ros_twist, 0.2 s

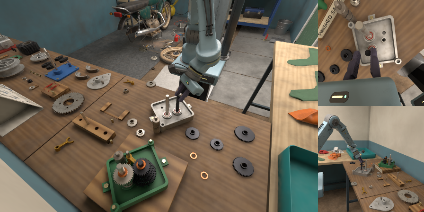R 566 109 122, 44 -36 -82, -62 -78 1, 25. Base. Camera 1006 273 538, -60 -35 -72, -48 88 -3

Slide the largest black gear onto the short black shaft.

twist: {linear: {x: -0.009, y: 0.065, z: 0.130}, angular: {x: -0.02, y: -0.01, z: -0.02}}
gripper: {position: 0.029}
cmd_vel: {linear: {x: 0.000, y: 0.000}, angular: {z: 0.00}}
